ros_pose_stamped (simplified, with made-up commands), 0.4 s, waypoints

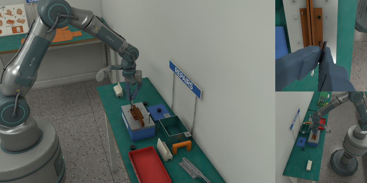R 520 213 165, -1 0 -100, -99 15 1, 3. Base. Camera 438 -901 898, 9 84 -53, 99 -13 -3
pose: {position: {x: 0.5199, y: 0.2131, z: 0.1655}, orientation: {x: 0.651, y: -0.759, z: -0.003, w: 0.004}}
gripper: {position: 0.0028}
base: {forward: 0.0000, left: 0.0000, turn_left: 0.000}

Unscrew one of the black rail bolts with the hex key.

pose: {position: {x: 0.5222, y: 0.2130, z: 0.1661}, orientation: {x: 0.926, y: -0.377, z: 0.000, w: 0.005}}
gripper: {position: 0.0001}
